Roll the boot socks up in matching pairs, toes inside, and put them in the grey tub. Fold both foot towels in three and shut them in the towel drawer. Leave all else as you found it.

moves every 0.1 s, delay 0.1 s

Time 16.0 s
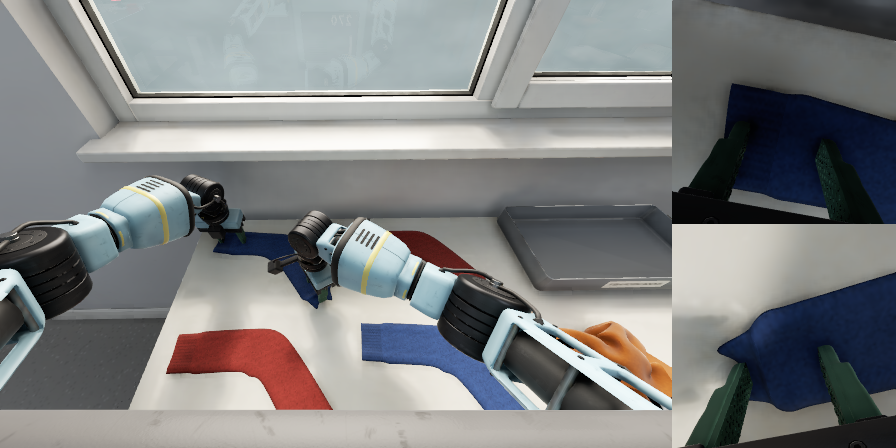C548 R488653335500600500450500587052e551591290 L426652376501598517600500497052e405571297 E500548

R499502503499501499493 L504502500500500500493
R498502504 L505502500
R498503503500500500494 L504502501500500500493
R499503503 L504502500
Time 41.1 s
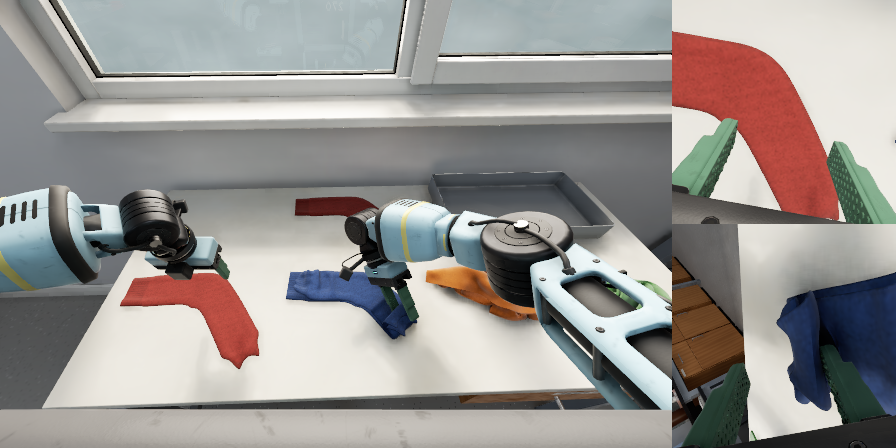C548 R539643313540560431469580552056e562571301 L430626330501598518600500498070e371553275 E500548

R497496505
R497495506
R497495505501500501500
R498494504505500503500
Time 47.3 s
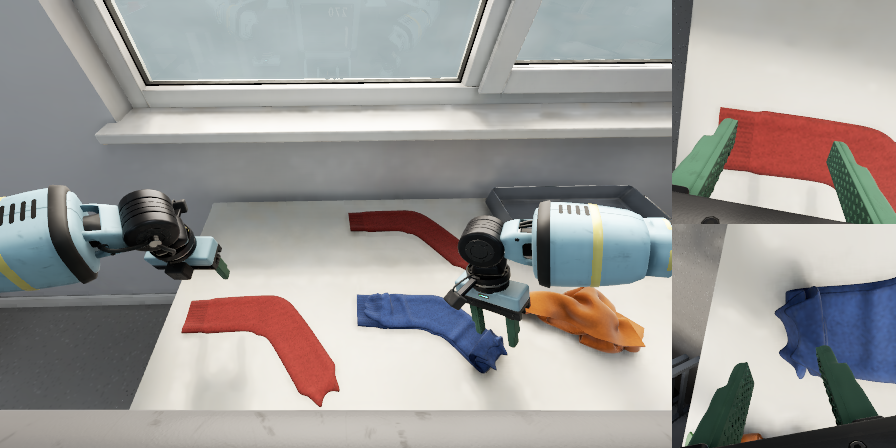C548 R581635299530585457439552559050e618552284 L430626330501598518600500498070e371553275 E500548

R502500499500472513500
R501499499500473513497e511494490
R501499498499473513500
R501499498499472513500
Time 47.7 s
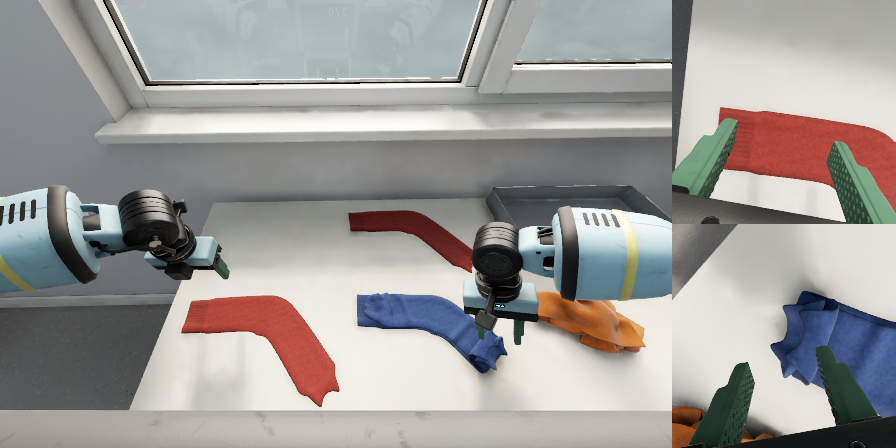C548 R581635298528591470409535522047e624550278 L430626330501598518600500498070e371553275 E500548

R501500498500473513500
R500500497500473514500
R500499497500472514500e512495484
R500499498500472513500
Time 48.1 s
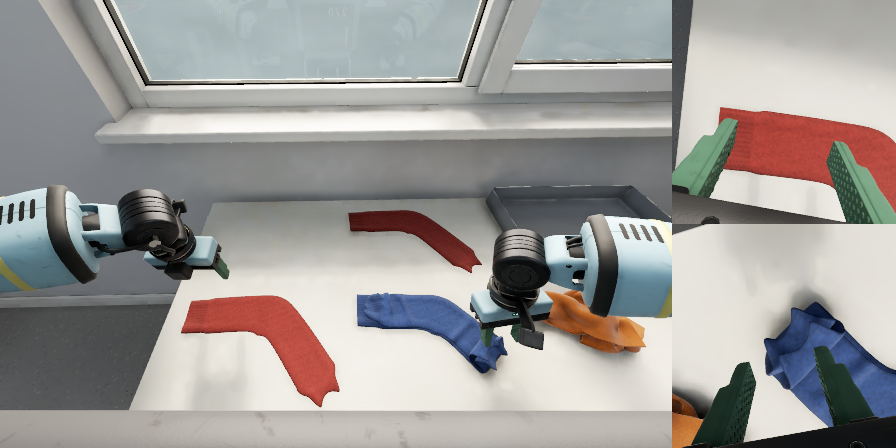C548 R581635297520596479402518488047e629549273 L430626330501598518600500498070e371553275 E500548

R500499498500473513500
R500499497500473512500
R501499497501471508500
R502500497503470505500
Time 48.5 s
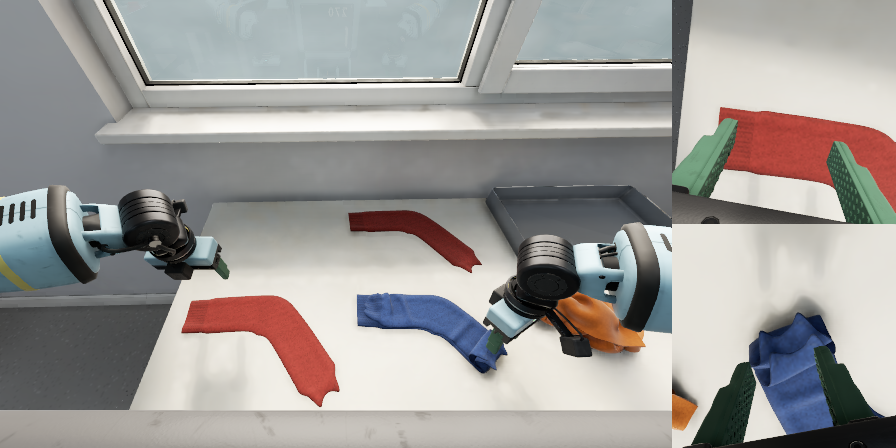C548 R581634296510599487417501444047e634548264 L430626330501598518600500498070e371553275 E500548

R502501497504470503500e505497491
R502501498505471503500
R502500498505471503500
R502500498504471502500
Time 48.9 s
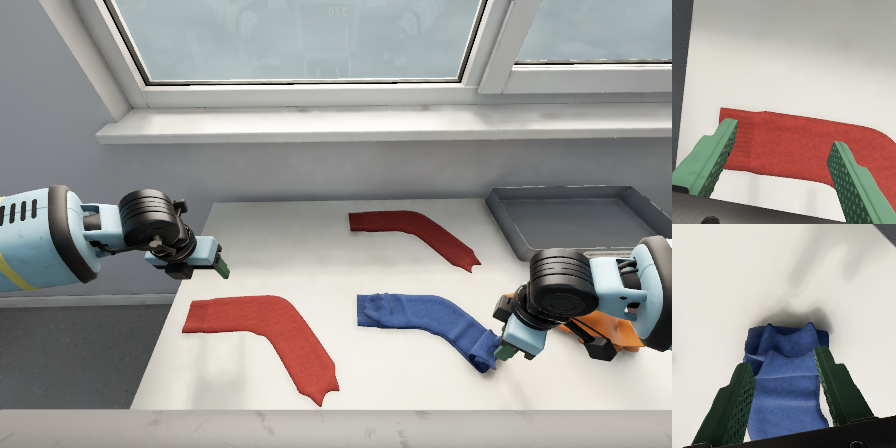C548 R582635295509600497445502416047e636547261 L430626330501598518600500498070e371553275 E500548

R502500498504470502500
R501500498505470503500
R501500497505471503500
R501500497505471503500
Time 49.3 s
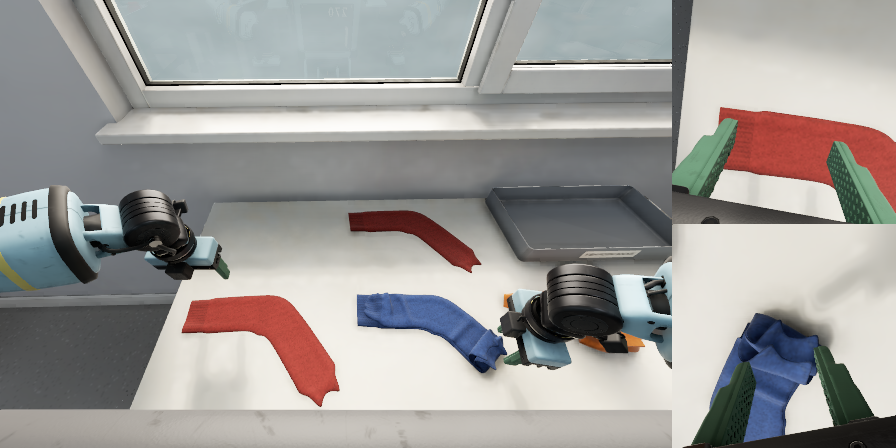C548 R583635294504600506487507401047e639547254 L430626330501598518600500498070e371553275 E500548

R501500497505470503500
R501500497504470502500
R501500497504470502500
R501500497504472503500
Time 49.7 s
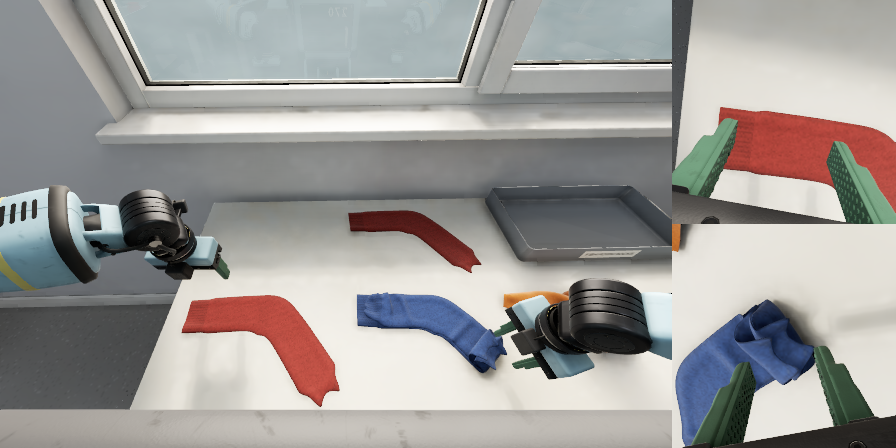C548 R583635293496599513531513406047e642548246 L430626330501598518600500498070e371553275 E500548

R501500498503483502500
hold
hold
R500502500505500503500
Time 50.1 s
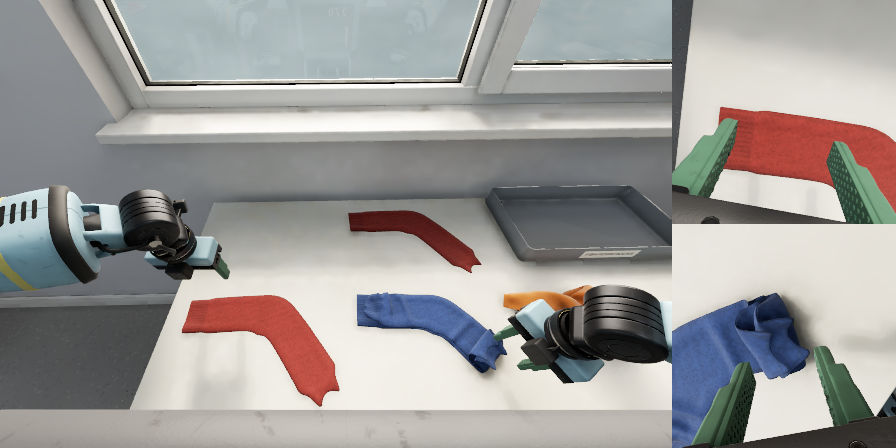C548 R584635292491598515549517415047e643548241 L430626330501598518600500498070e371553275 E500548

R500504499511500506500
R501504497513500508500
R501503498513500508500
R502503499513501508500
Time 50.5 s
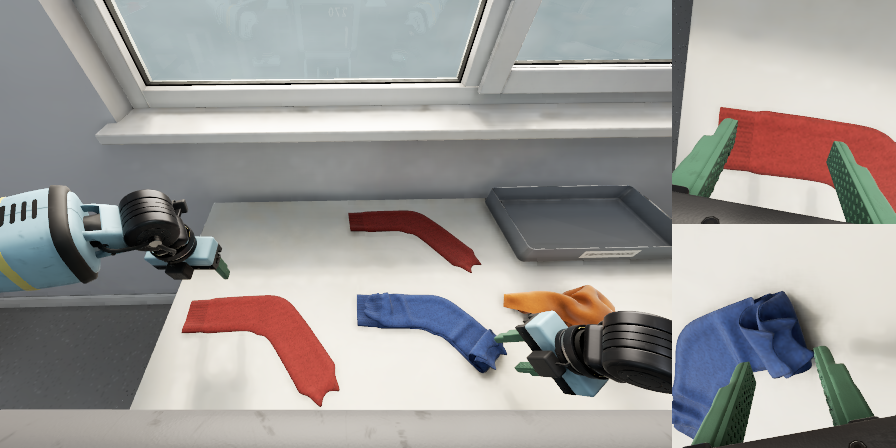C548 R584637292482593532547537420047e645548230 L430626330501598518600500498070e371553275 E500548

R501503498513501508500
R501502498513500508500
R501502498512500507500
R502502498512500507500e501498488
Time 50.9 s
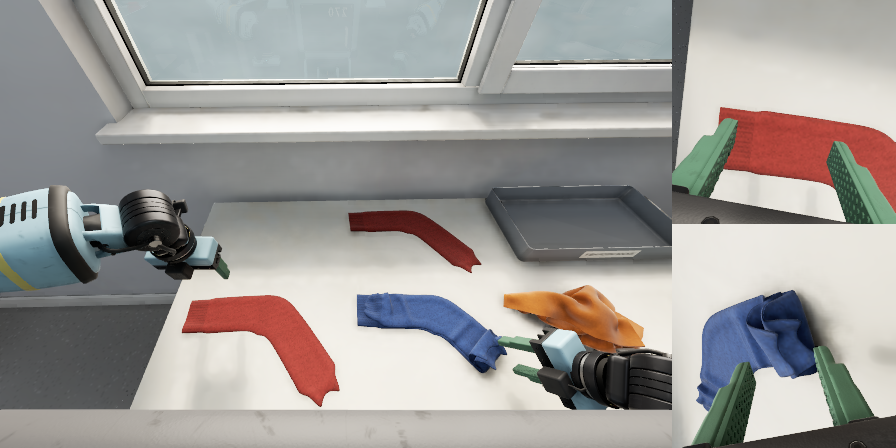C548 R584638291472583549541556428047e645548221 L430626330501598518600500498070e371553275 E500548

R502502498511500507500
R501505498509500506500
R499507500508500504500
R499510501507500503500
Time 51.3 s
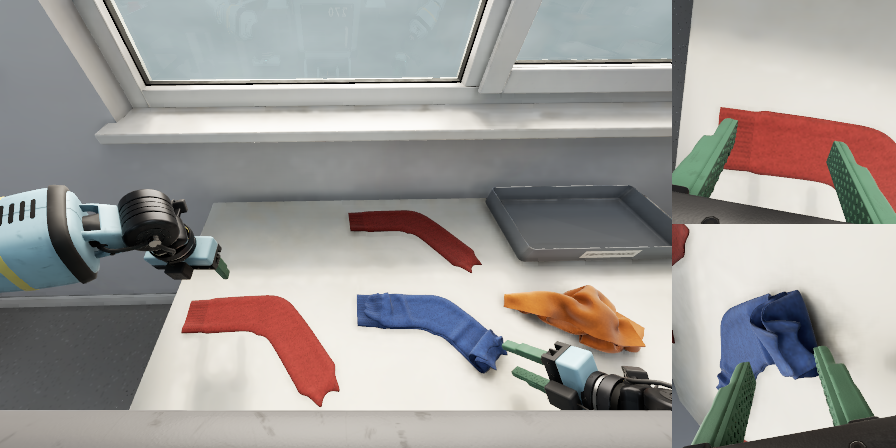C548 R585640290466572560536569437047e645548218 L430626330501598518600500498070e371553275 E500548

R500510502506500503500
R500510501506500504500
R500511501506500504500
R498509500505500504500
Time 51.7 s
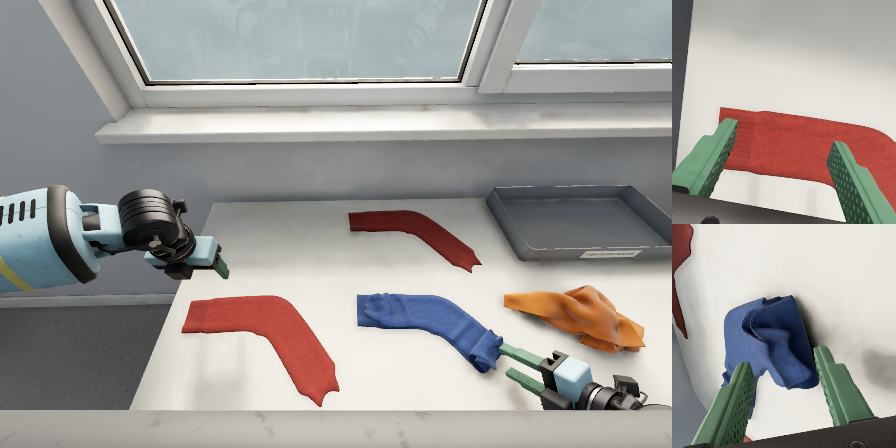C548 R585644290462565566533576443047e645550222 L430626330501598518600500498070e371553275 E500548

hold
R499500501501500501500
hold
R500500500
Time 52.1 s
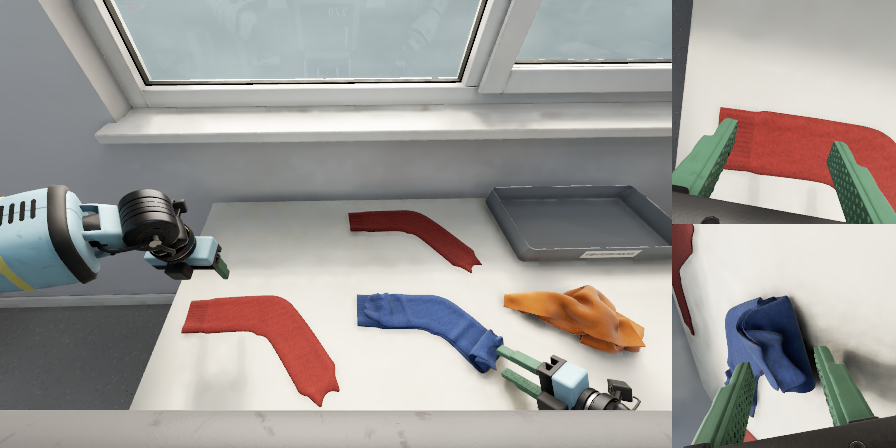C548 R584645291460562568531579446047e645550227 L430626330501598518600500498070e371553275 E500548

hold
R500501501
R499502503
R497503505
R497503506
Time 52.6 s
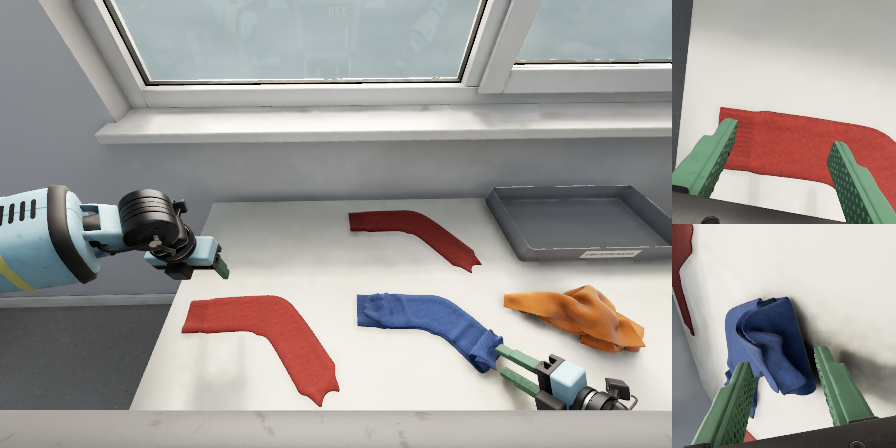C548 R584646291460562568531579446047e645551228 L430626330501598518600500498070e371553275 E500548

R497503506501500499500
R497501506e499503505
R497500505500500500500e499503502
R497500504e499502503
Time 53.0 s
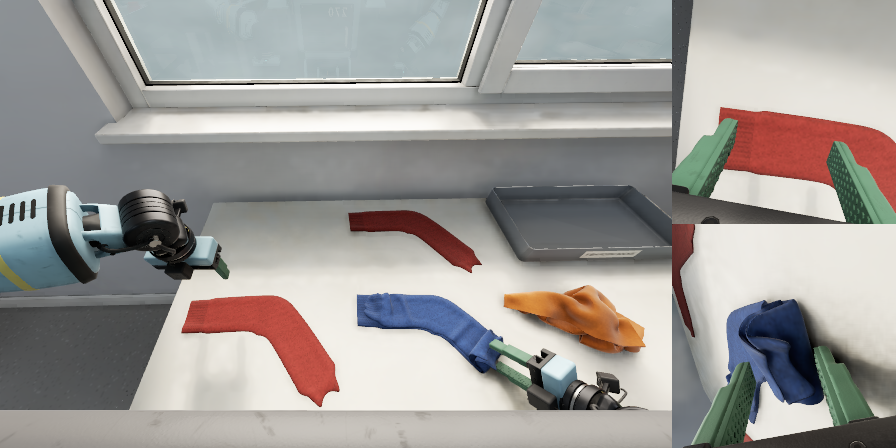C548 R582647294461562568531579447047e644552232 L430626330501598518600500498070e371553275 E500548

R496500506e499503505
R496501506e499504504
R497500505
hold
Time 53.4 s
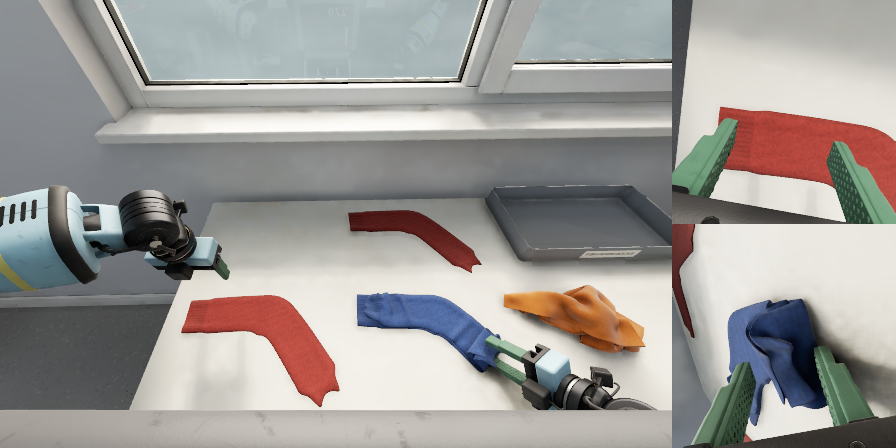C548 R581647297461562568531579447047e644553234 L430626330501598518600500498070e371553275 E500548

hold
hold
hold
hold
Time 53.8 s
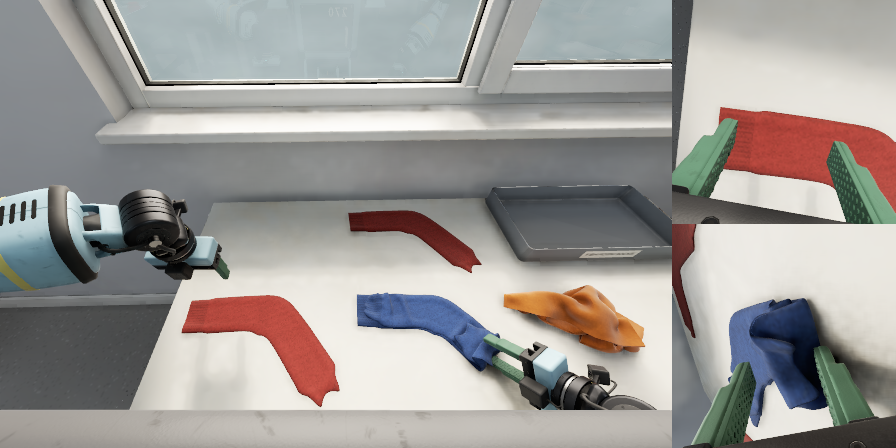C548 R581647297461562568531579447047e644553234 L430626330501598518600500498070e371553275 E500548

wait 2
R501500498498500499500
R502501496497500498500
R503501495496500498500
R503501495496500498500
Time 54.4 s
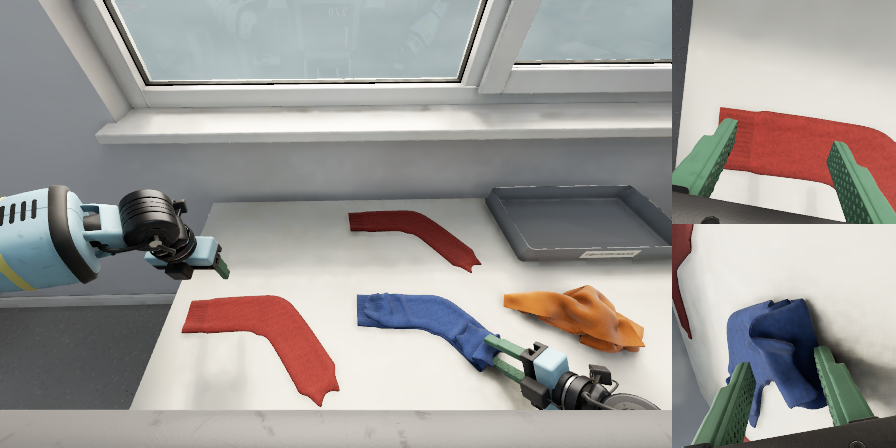C548 R581647296462564567532577445047e644552233 L430626330501598518600500498070e371553275 E500548

R502503498495500497500
R500505500495500497500
R499504500497500498500e500502501
hold
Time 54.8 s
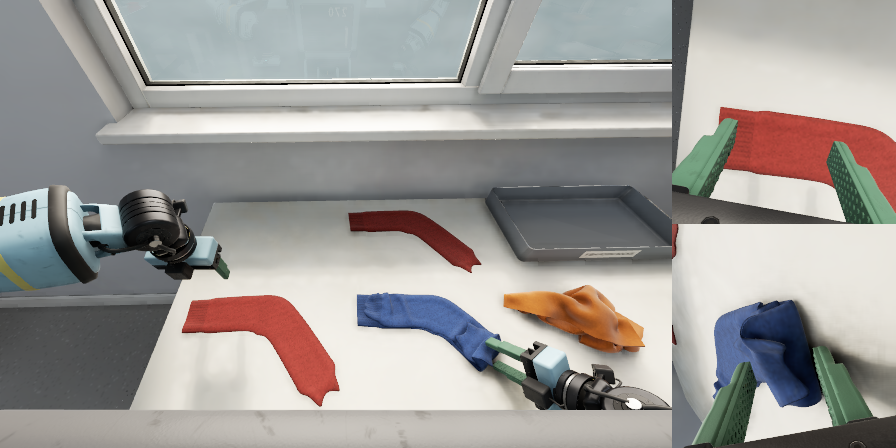C548 R582648295465570562535571440046e645552232 L430626330501598518600500498070e371553275 E500548

hold
hold
R498503502
R497503505
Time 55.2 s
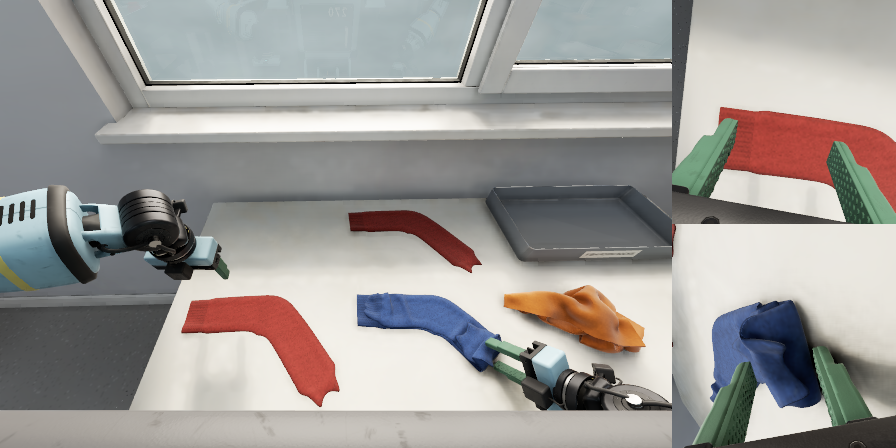C548 R582648295465570562536571439045e645552232 L430626330501598518600500498070e371553275 E500548

R495502507
R494502509
R493502511e498506508
R493502512501499501500
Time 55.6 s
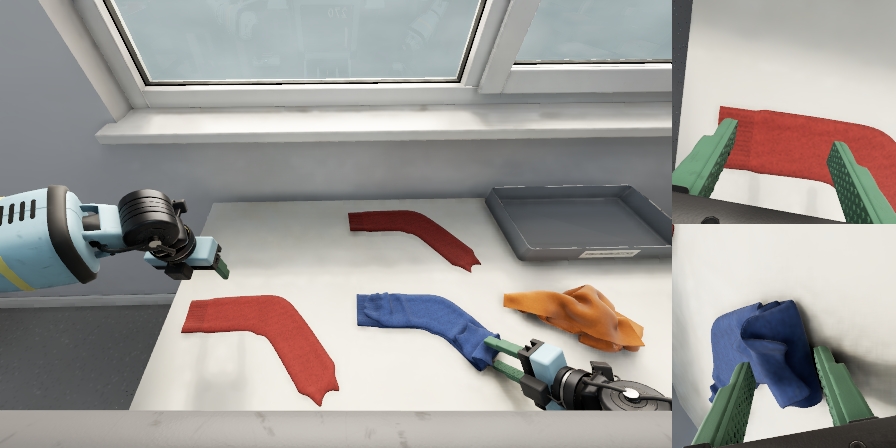C548 R581648296466571561536570438047e644553234 L430626330500598518600500498070e371553276 E500548

R494502510
R493501512
hold
R496501507
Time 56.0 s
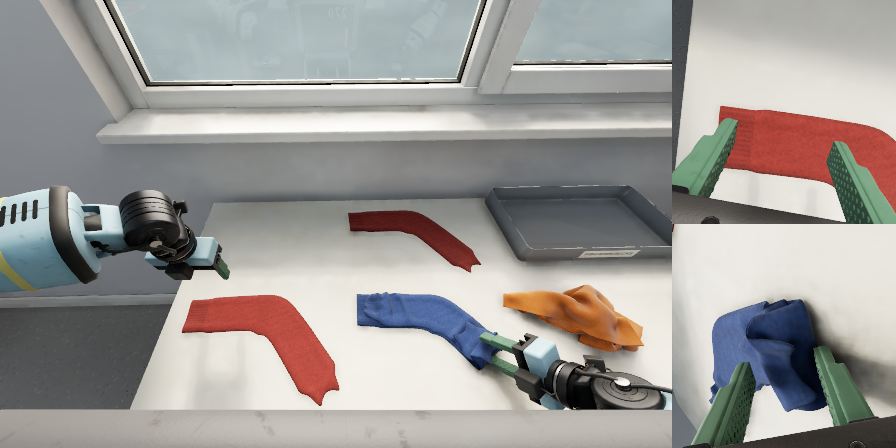C548 R580648299465572560537569438047e644554236 L430626330501598518600500498070e371553276 E500548

hold
hold
hold
hold
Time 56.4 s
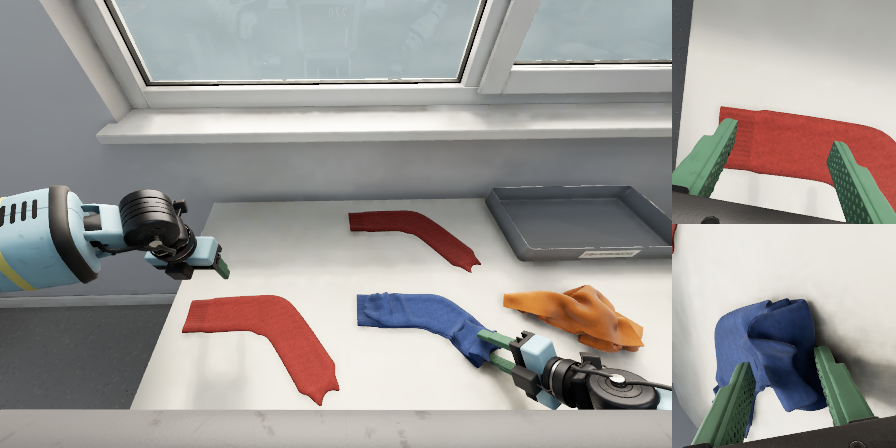C548 R580648299465572561536570438047e644554236 L430626331501598518600500498070e371553276 E500548

R499500502
R501499499
R503498495
R503497494500500500500
R502496497496501498500
